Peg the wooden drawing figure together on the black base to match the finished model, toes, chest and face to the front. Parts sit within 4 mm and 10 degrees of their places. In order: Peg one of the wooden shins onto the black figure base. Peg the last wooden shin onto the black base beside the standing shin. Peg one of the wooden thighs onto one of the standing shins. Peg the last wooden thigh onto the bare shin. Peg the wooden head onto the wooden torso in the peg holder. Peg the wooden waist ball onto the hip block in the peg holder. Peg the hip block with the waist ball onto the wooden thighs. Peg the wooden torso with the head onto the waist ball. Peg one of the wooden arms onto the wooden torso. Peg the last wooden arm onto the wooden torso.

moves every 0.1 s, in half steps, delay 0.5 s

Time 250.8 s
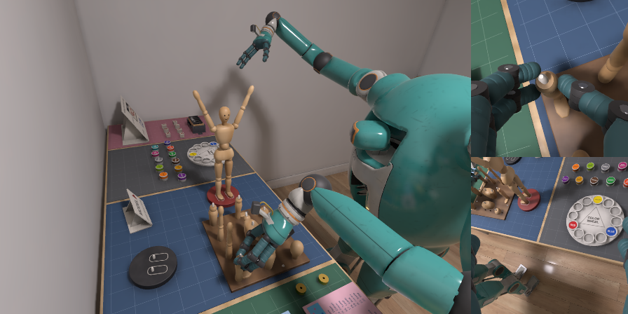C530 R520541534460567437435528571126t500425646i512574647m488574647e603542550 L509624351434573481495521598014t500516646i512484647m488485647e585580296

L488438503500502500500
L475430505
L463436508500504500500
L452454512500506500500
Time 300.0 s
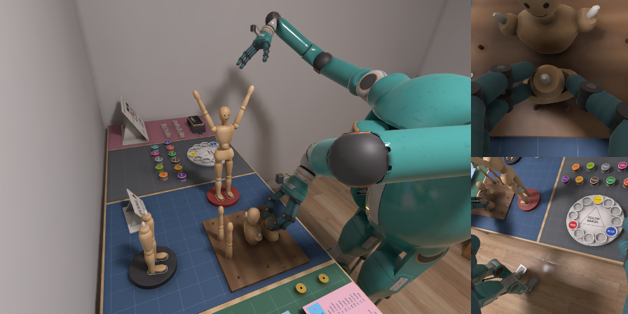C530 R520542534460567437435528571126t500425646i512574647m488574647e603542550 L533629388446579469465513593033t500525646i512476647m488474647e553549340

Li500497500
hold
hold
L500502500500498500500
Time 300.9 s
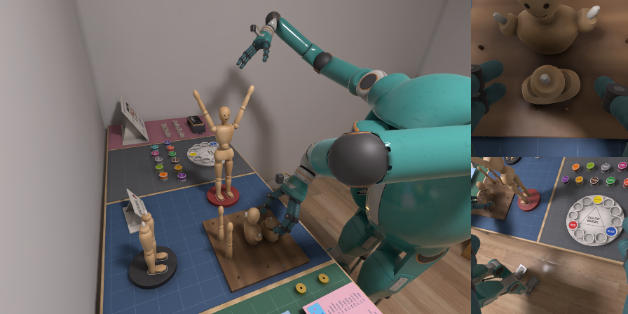C530 R520541534460567437435528571126t500425646i512574647m488574647e603542550 L533629388446579469465512593083t500551645i512451646m488451646e553549340

L497528499503484501500
L497526499503490501500
L499520498
hold
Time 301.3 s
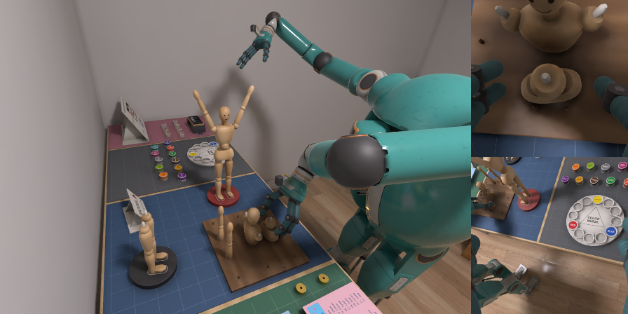C530 R520541534460567437435528571126t500425646i512574647m488574647e603542550 L533632388449579465456511589083t500551645i512451646m488451646e553553342

L500502500
hold
hold
Lt500494500i500506500m500505500
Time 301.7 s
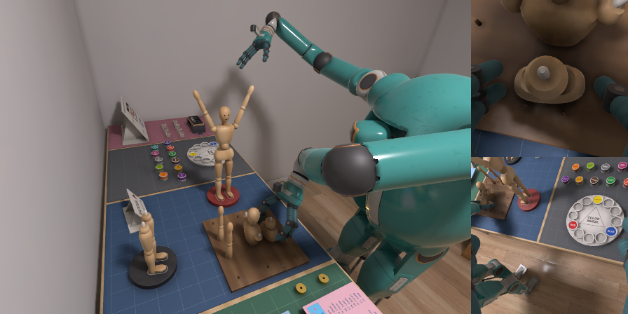C530 R520541534460567437435528571126t500425646i512574647m488574647e603542550 L532637387453580461447510584083t500551645i512451646m488451646e553558343

hold
Lm500505500
Li500505500m500505500
Li500505500m500505500
Lt500498500i500505500m500505500
Lt500495500i500505500m500505500
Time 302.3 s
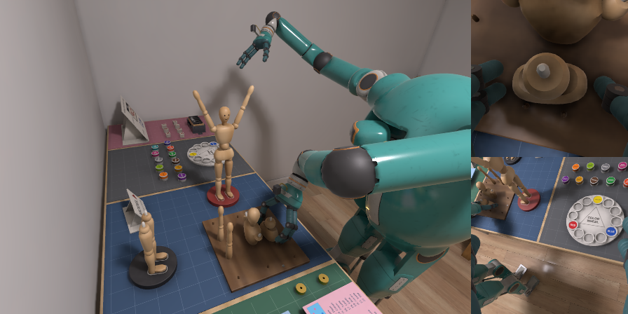C530 R520541534460567437435528571126t500425646i512574647m488574647e603542550 L532638387453580462447509584078t500548645i512453646m488453646e553558343

Li500505500m500505500
Lt500495500i500505500m500501500
Lt500501500i500505500
Lt500501500i500505500
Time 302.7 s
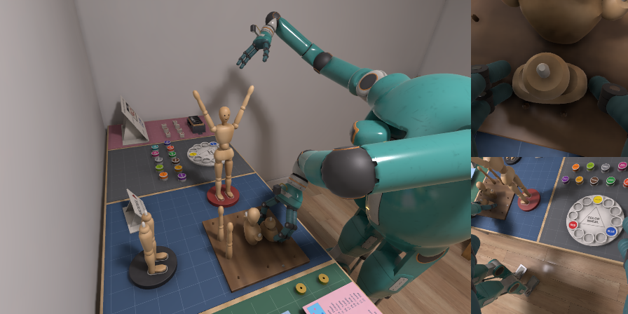C530 R520541534460567437435528571126t500425646i512574647m488574647e603542550 L532638387453580462447509584069t500545645i512459646m488459646e553558343

Lt500498500i500501500m500502500
Lt500494500m500503500
hold
L500494500t500495500i500501500
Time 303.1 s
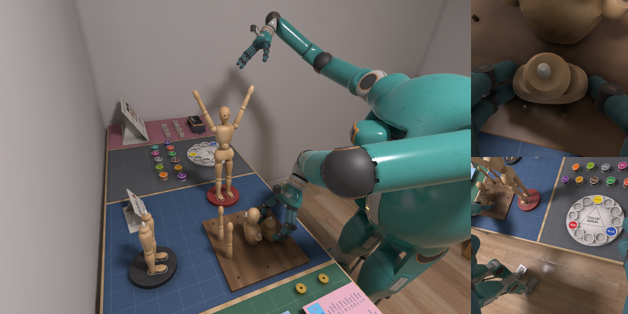C530 R520541534460567437435528571126t500425646i512574647m488574647e603542550 L532638387453580462447509584064t500543645i512465646m488460647e553558343

L500480500i500502500
L500462500t500497500
L500444500
L500426500
L501408502
L492402498500502500500
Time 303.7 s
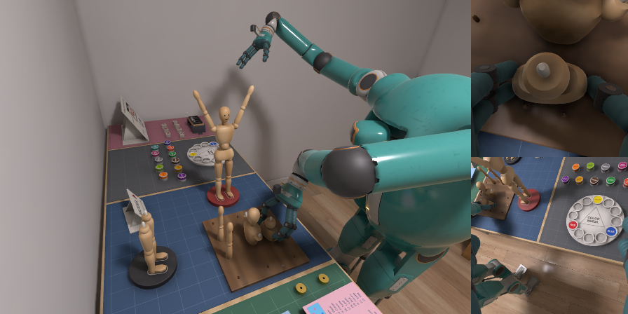C530 R520542534460567437435528571126t500425646i512574647m488574647e603542550 L532636387453580462447510584062t500542646i512464647m488460647e553557343

L478408490500504500500e509432476
L458426480500508500500
L438444469500512500500
L418460460499516498500
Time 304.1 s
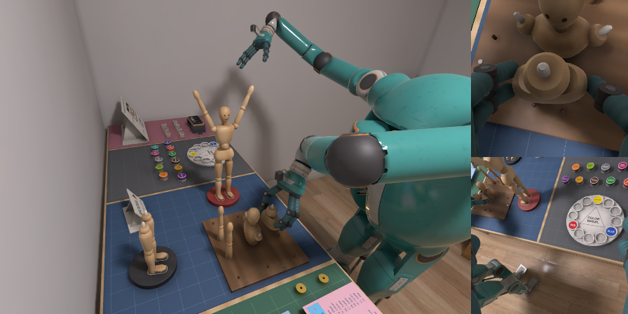C530 R520541534460567437435528571126t500425646i512574647m488574647e603542550 L532621387453580462447509584062t500542646i512465647m488460647e553547340

L408468454500518500500
L405472454500518500500
L405472454498518501500
L405472454499520503500
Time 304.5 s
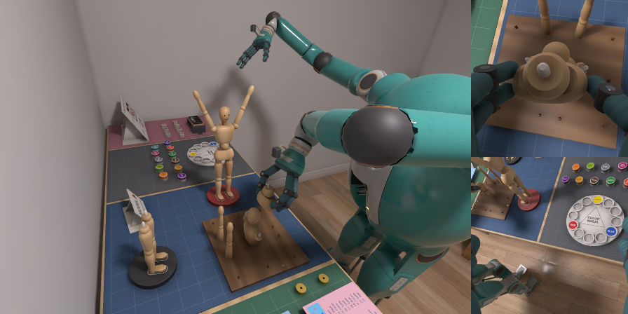C530 R520542534460567437435528571126t500425646i512574647m488574647e603542550 L524605384451580465452509587062t500542646i512465647m488460647e556535333

L405474454501520502500
L409476456500518500500
L417476461500516500500
L432480468498514501500
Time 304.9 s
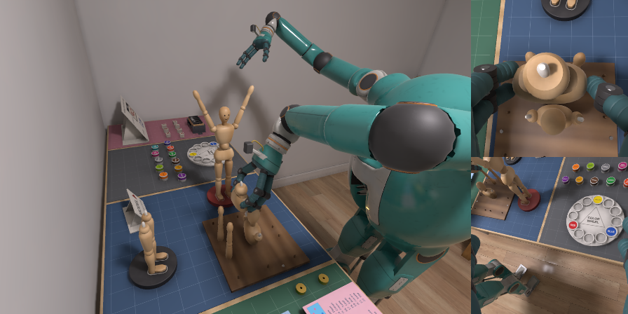C530 R520541534460567437435528571126t500425646i512574647m488574647e603542550 L504598374447580471464510593062t500542646i512465647m488460647e559532323

L451486476498510501500e502496499
L471492487500506500500
hold
L500498500501502502500
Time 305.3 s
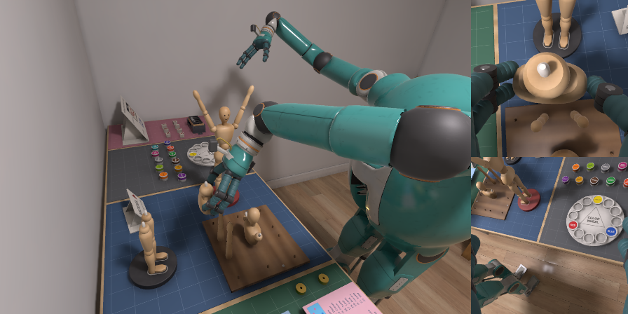C530 R520541534460567437435528571126t500425646i512574647m488574647e603542550 L484593366444580479477509597062t500542646i512465647m488460647e561532319

hold
hold
B504501499
B514502498
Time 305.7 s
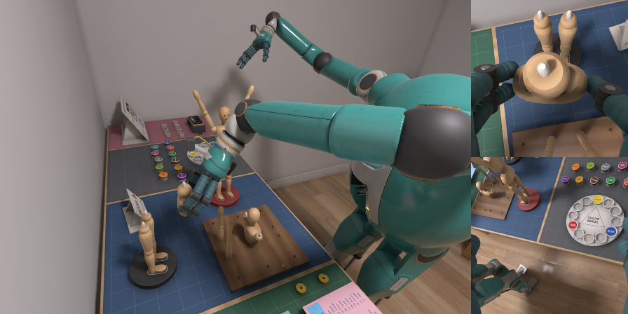C530 R520541534460567437435528571126t500425646i512574647m488574647e603542550 L476591362443580481482510598062t500542646i512465647m488460647e561531320

B525503496
L492506498 B527504496
B518503497
hold
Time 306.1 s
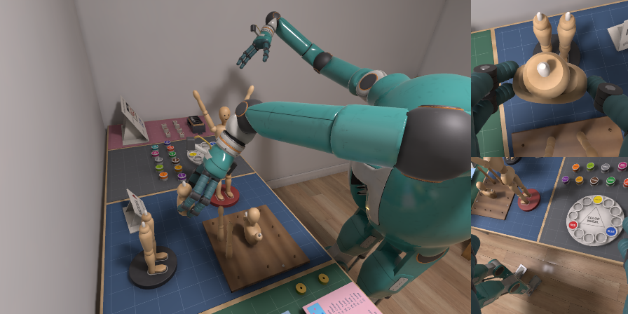C530 R520541534460567437435528571126t500425646i512574647m488574647e602542550 L477590362442579482482509598062t500542646i512465647m488460647e561531319

hold
hold
hold
hold
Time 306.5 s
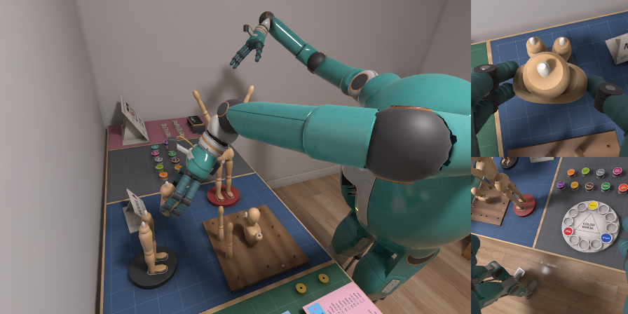C530 R509542533460567438436528572126t500425646i512574647m488574647e594542549 L465592362442580483483509598062t500542646i512465647m488460647e550531318

hold
hold
hold
hold
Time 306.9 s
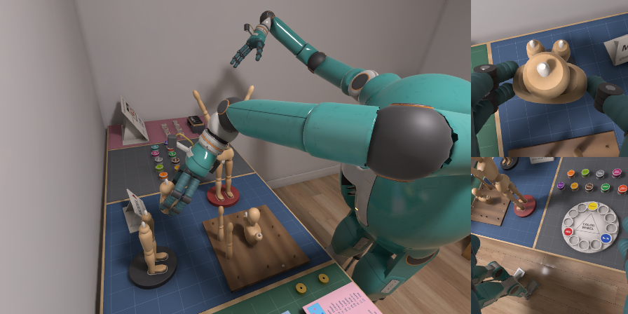C530 R512541533459567438436528572126t500425646i512574647m488574647e595542549 L467590362442579483483509598062t500542646i512465647m488460647e551531318

L488502495
R500500500 L476502491
L465504488499502503500
L459506485
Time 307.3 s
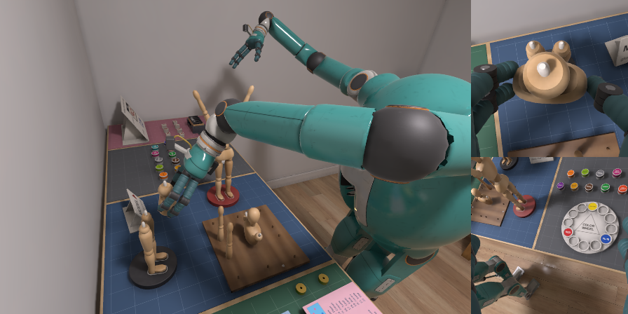C530 R512541533459567438436528572126t500425646i512574647m488574647e595542549 L467590362442579483483509598062t500542646i512465647m488460647e551531318

L456506484
L461508486501502502500
L476512491
L489514497
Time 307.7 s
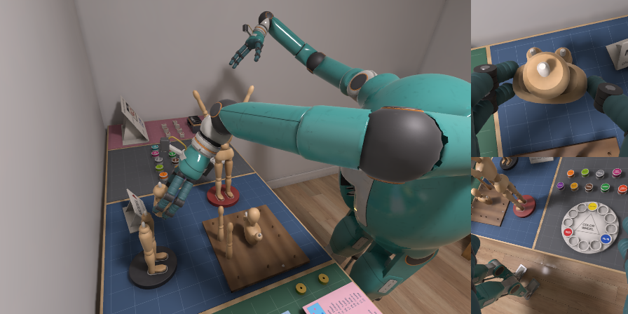C530 R511541533459567438436528572126t500425646i512574647m488574647e595542549 L462591361441579483484509598062t500542646i512465647m488460647e550533319

L497514499
L499514498
L500514500
L500514500
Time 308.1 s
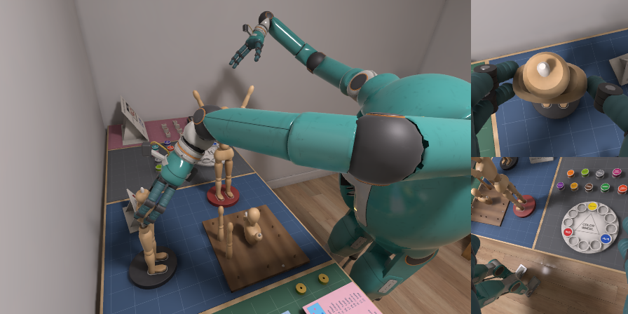C530 R511541533459567438436528572126t500425646i512574647m488574647e595542549 L454593358440579484485509598062t500542646i512465647m488460647e548536322

L500512500
L500510500
hold
hold
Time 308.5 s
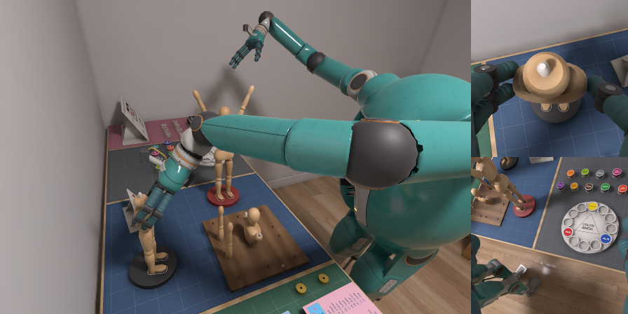C530 R511541533459567438436528572126t500425646i512574647m488574647e595542549 L453596358440578484485509598062t500542646i512465647m488460647e548537322

hold
Lt500499500i500501500m500501500
Lt500501500i500499500m500499500
Lt500502500i500498500m500498500
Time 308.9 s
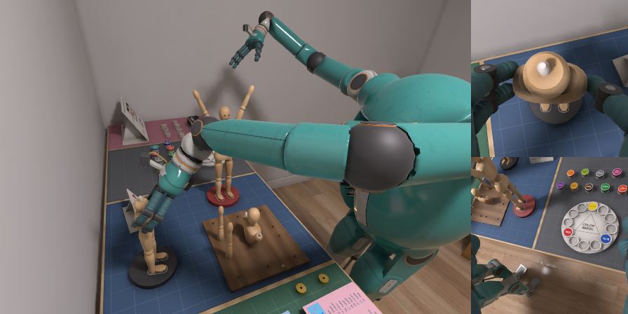C530 R511541533459567438436528572126t500425646i512574647m488574647e595542549 L453598358440578484485509598062t500542646i512465647m488460647e547538323

Lt500504500i500496500m500496500
Lt500505500i500495500m500495500
L500498500t500511500i500484500m500488500
Lt500518500i500478500m500481500
Lt500515500i500480500
hold
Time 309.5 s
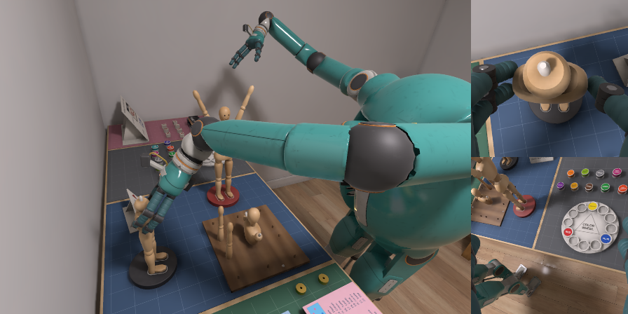C530 R511541533459567438436528572126t500425646i512574647m488574647e595542549 L454598358440578484485509598066t500544646i512463647m488459647e547539323

hold
hold
hold
hold
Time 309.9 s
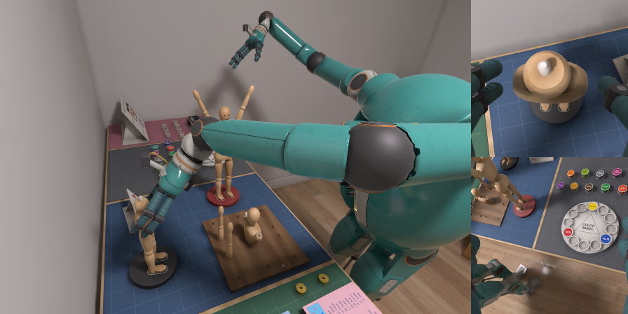C530 R511541533459567438436528572126t500425646i512574647m488574647e595542549 L454598358440578484485509598102t500561646i512442647m488441647e547538323

hold
hold
L500498500
hold
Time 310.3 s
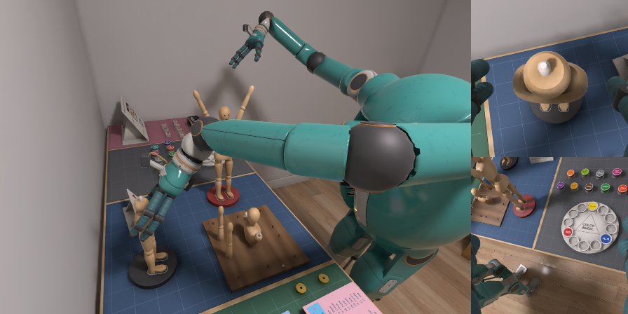C530 R511541533459567438436528572126t500425646i512574647m488574647e595542549 L454598358440578484485509598108t500564646i512438647m488438647e547538323

L503496501
L511492503
L519486505
L534480510
L549476515
L558486519501498502500
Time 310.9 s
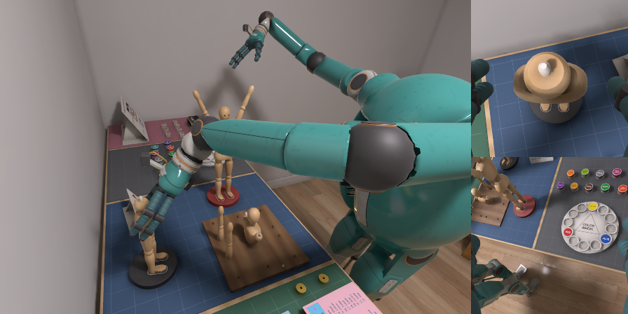C530 R511541533459567438436528572126t500425646i512574647m488574647e595542549 L454598358440578484485509598108t500564646i512438647m488438647e548538322

L563500523501494502500
L572518527503492501500
L579528532504492502500
L585534534502490503500e502502496
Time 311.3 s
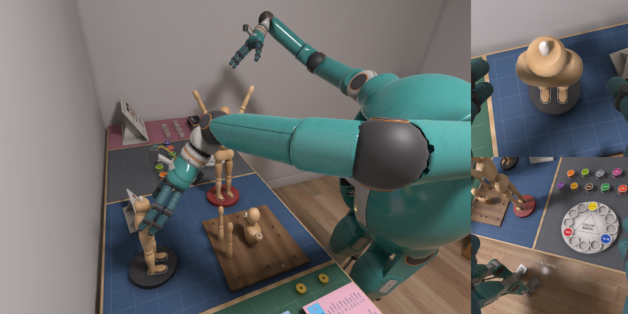C530 R511541533459567438436528572126t500425646i512574647m488574647e595542549 L461594360440578484485509598108t500564646i512438647m488438647e550534318

L589534536502488503500e496502505
L587534537504488502500
L589538536503490501500
L588532534504490502500
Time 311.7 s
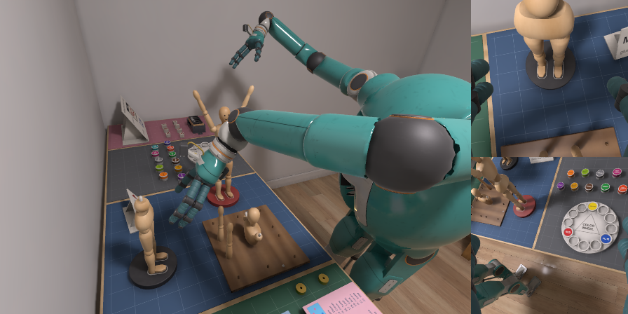C530 R511541533459567438436528572126t500425646i512574647m488574647e595542549 L476596365439577482480506598108t500564646i512438647m488438647e552534315

L588534534504488502500
L586538535504488502500
L581538536504490502500
L567540528501492502500e484532540
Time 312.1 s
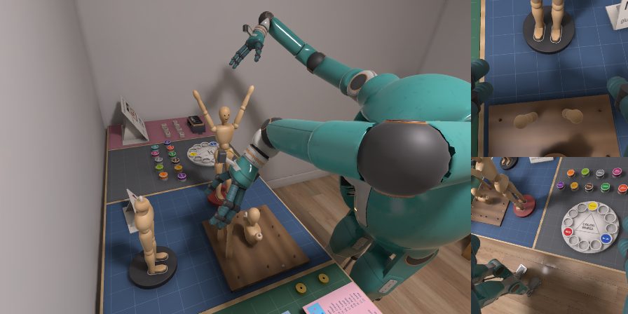C530 R511541533459567438436528572126t500425646i512574647m488574647e595542549 L496604373439576479472504596108t500564646i512438647m488438647e551536316

L549538520501494502500e486528536
L528532512
L512526505
L501512502
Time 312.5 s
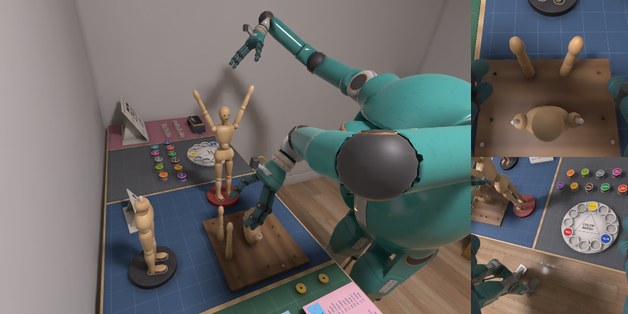C530 R511541533459567438436528572126t500425646i512574647m488574647e595542549 L514611380439576476464501593108t500564646i512438647m488438647e547543323

hold
hold
hold
L496510498500498500500
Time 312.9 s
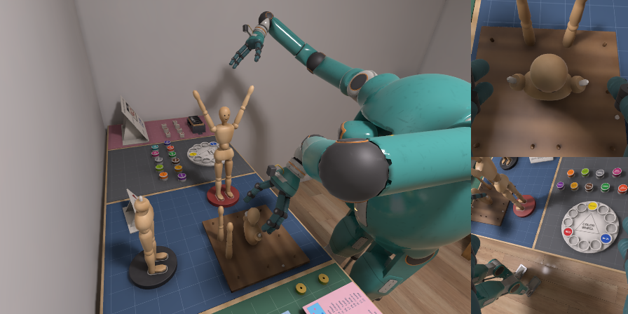C530 R511541533459567438436528572126t500425646i512574647m488574647e595542549 L521618382439575475462500592108t500564646i512438647m488438647e545548328

L494522497
L492534495
L491540496
L494538497
L496528498
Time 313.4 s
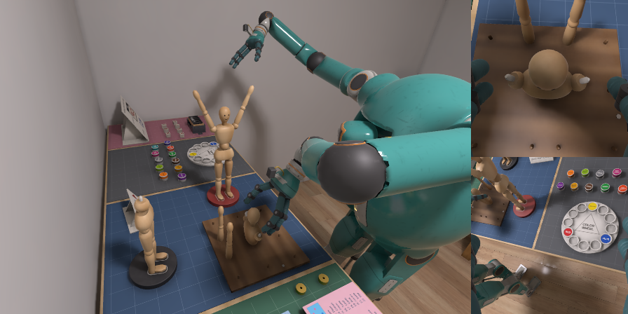C530 R511541533459567438436528572126t500425646i512574647m488574647e595542549 L521620382439575475461500592108t500564646i512438647m488438647e545549328

L499516498
hold
hold
hold
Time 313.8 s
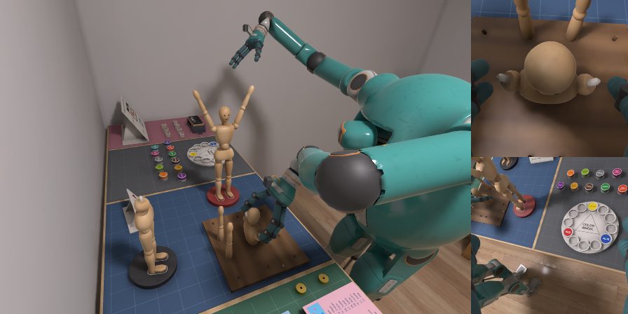C530 R511541533459567438436528572126t500425646i512574647m488574647e595542549 L519627382439575474461500592108t500564646i512438647m488438647e545554328

Lt500494500i500504500m500504500
hold
Li500504500m500504500
Li500504500m500504500
Li500504500m500504500
Lt500499500i500504500m500505500
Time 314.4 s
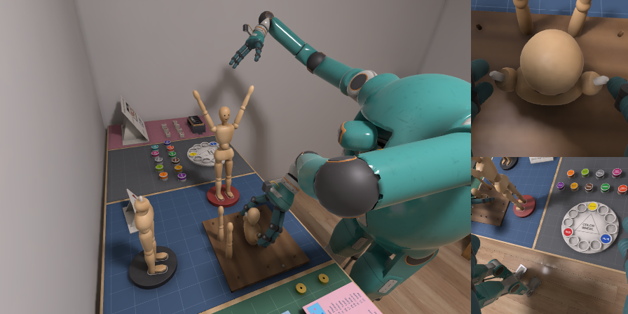C530 R511541533459567438436528572126t500425646i512574647m488574647e595542549 L519629381439575474461500592107t500562646i512439647m488439647e545555328

Lt500498500i500504500m500505500
Lt500497500i500504500m500505500
Lt500497500i500504500m500505500
Lt500499500i500500499m500505500
Li500501500m500501500
Lt500497500i500502500m500501500
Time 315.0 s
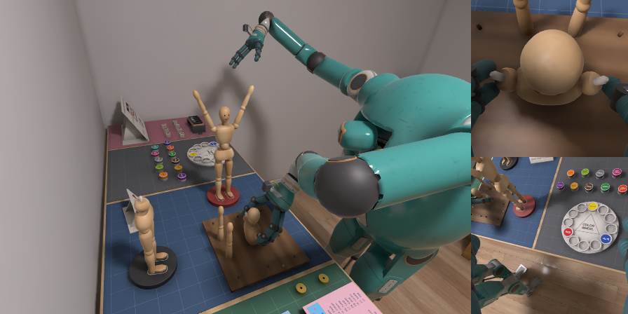C530 R511541533459567438436528572126t500425646i512574647m488574647e595542549 L519629381439575474461500592094t500557646i512445647m488446647e545555328

L500492500
L500482500t500495500i500504500m500503500
L496464500i500505500
L493446500
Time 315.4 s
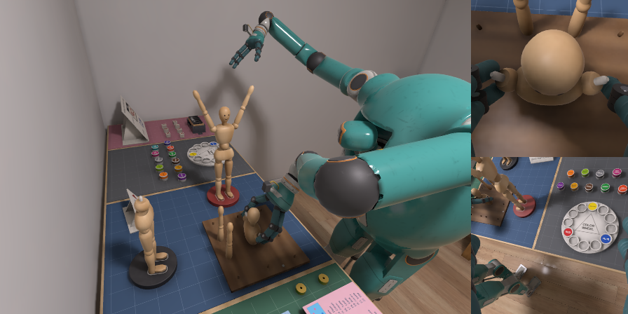C530 R511541533459567438436528572126t500425646i512574647m488574647e595542549 L519629381439575474461500592090t500556646i512447646m488450647e545555328

L487428498
L479412496500502500500
L466404494
L458404492500504500500e517430478
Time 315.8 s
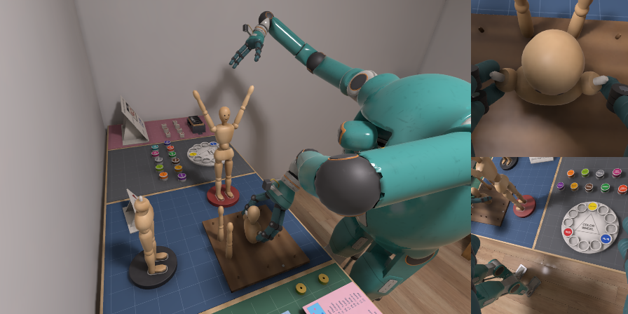C530 R511541533459567438436528572126t500425646i512574647m488574647e595542549 L519626381439575475461500592089t500555646i512448646m488450647e545552328

L448410491499506498500e519436477
L437418488500508500500e521448476
L427426487500510500500
L419428485500512500500
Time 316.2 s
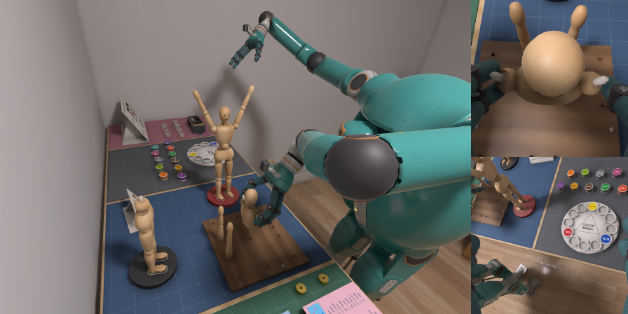C530 R511541533459567438436528572126t500425646i512574647m488574647e595542549 L514608381439575475462500592089t500555646i512448646m488450646e547541324

L419434485500514500500
L417436486500514500500
L422438486500512500500
L429444486500512500500
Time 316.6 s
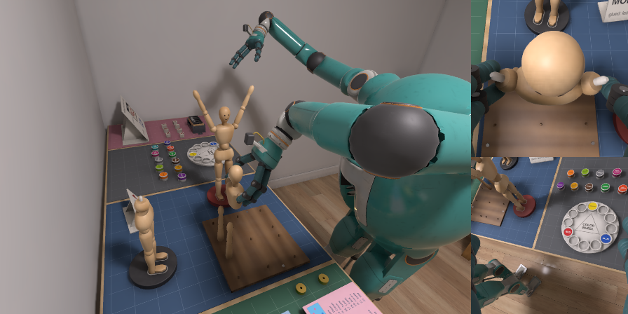C530 R511541533459567438436528572126t500425646i512574647m488574647e595542549 L501590379438575479467500595089t500555646i512448646m488450646e551529319

L443454490501510502500
L461468493501506502500
L476480495
L490490499498502501500
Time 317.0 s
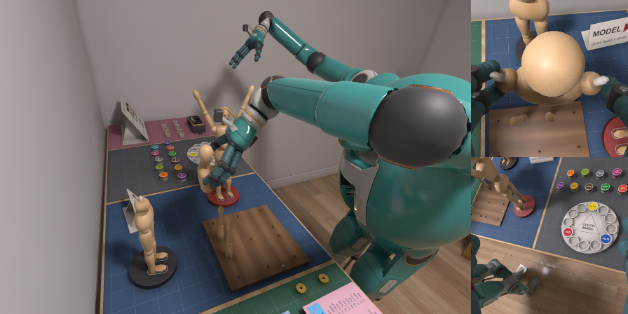C530 R511541533459567438436528572126t500425646i512574647m488574647e595542549 L483576376437576485477500597089t500555646i512448646m488450646e553525317

L498498501
hold
hold
hold
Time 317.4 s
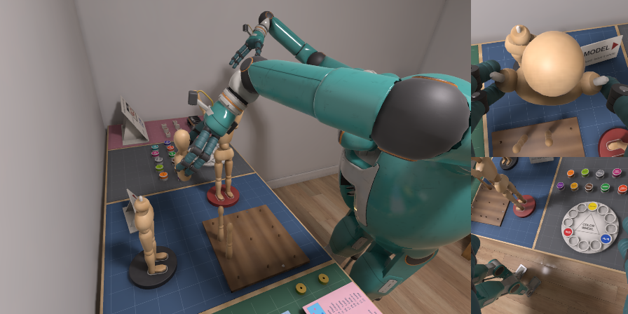C530 R511541533459567438436528572126t500425646i512574647m488574647e595542549 L474568374436576488481499598089t500555646i512448646m488450646e553523318

L490500492
L481500483
L470502473503500501500
L465502467
L461502465
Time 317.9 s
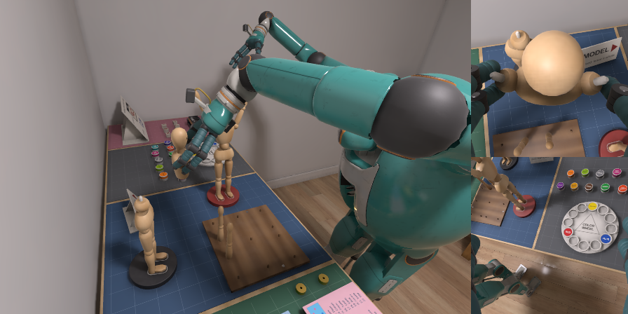C530 R511541533459567438436528572126t500425646i512574647m488574647e595542549 L474568374436576488482500598089t500555646i512448646m488450646e553523318

L461500465
L462500467501502502500
L462502467
L463502468
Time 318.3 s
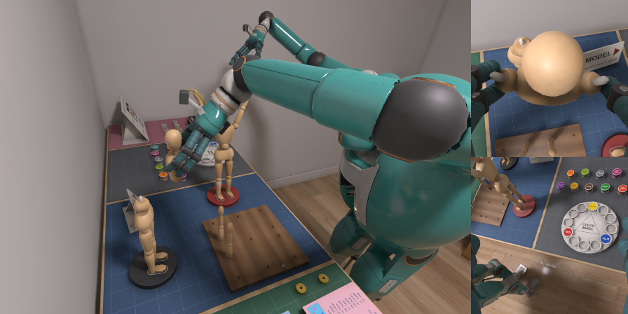C530 R511541533459567438436528572126t500425646i512574647m488574647e595542549 L469569370435576489482499598089t500555646i512448646m488450646e553525317

L468504473
L480508482
R500500500 L490512492
L496514498
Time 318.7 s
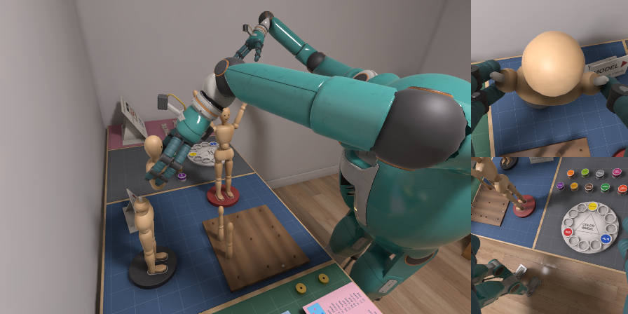C530 R511541533459567438436528572126t500425646i512574647m488574647e595542549 L460569363435575490483498599089t500555646i512448646m488450646e552527317

L499514498
L502514499
L500512500
L500512500
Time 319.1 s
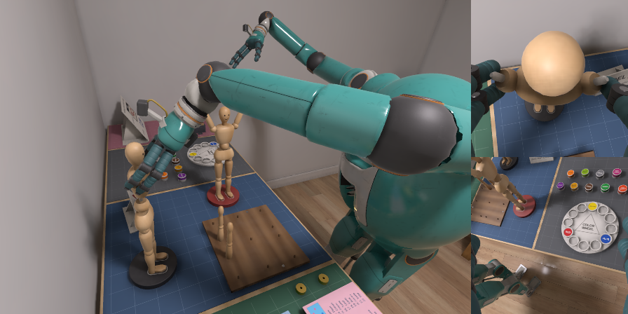C530 R511541533459567438436528572126t500425646i512574647m488574647e595542549 L454570358435575490483498599089t500555646i512448646m488450646e551529318

L500510500
hold
hold
hold
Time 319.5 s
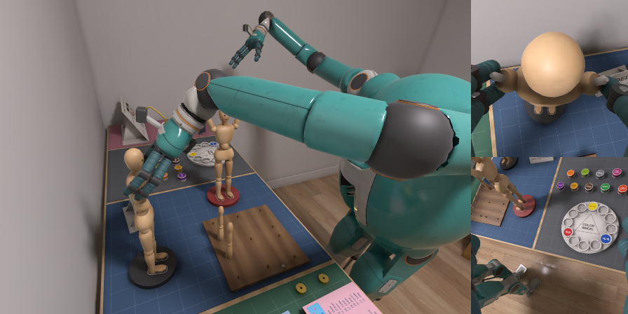C530 R511541533459567438436528572126t500425646i512574647m488574647e595542549 L454573358435575490483498599089t500555646i512448646m488450646e551530317

hold
L500502500
hold
L501502502
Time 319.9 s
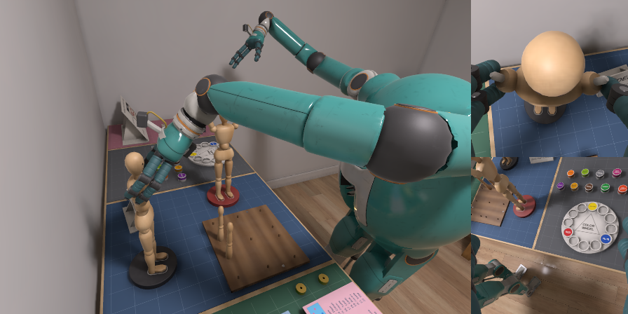C530 R511541533459567438436528572126t500425646i512574647m488574647e595542549 L454575358435575490483498599089t500555646i512448646m488450646e551531317

hold
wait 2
Lt500498500i500502500m500501500
Lt500501500i500499500m500499500
Lt500502500i500498500m500498500
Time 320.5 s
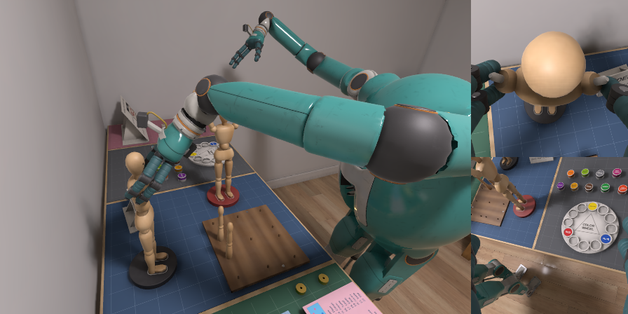C530 R511541533459567438436528572126t500425646i512574647m488574647e595542549 L454575358435575490483498599088t500555646i512448646m488451646e551531317

Lt500503500i500497500m500497500
Lt500504500i500496500m500496500
Lt500507500i500492500m500490500
Li500492500m500490500
hold
Lt500501500
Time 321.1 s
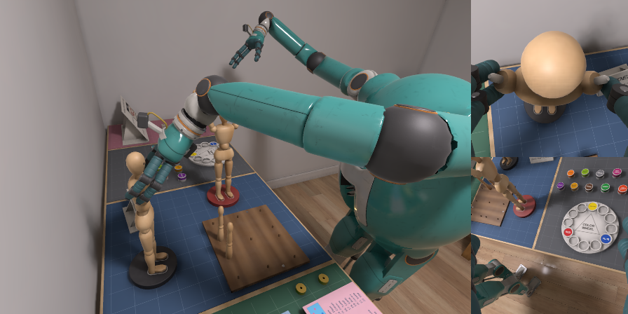C530 R511541533459567438436528572126t500425646i512574647m488574647e595542549 L454575358435575490483498599091t500557646i512447646m488449647e551531317

hold
hold
hold
hold
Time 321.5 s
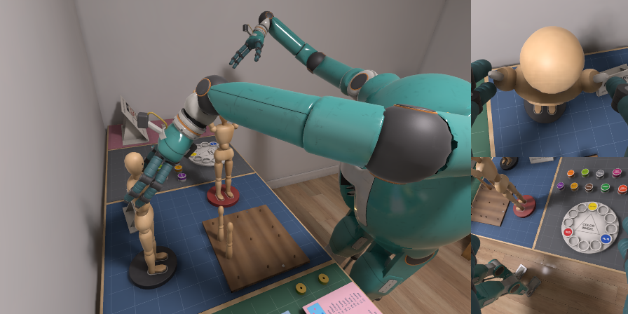C530 R511541533459567438436528572126t500425646i512574647m488574647e595542549 L454575358435575490483498599107t500563646i512438646m488439647e551531317

L500498500
hold
L499496498
L506494499
L518488503e508484490
L534482506
L546478508501500502500
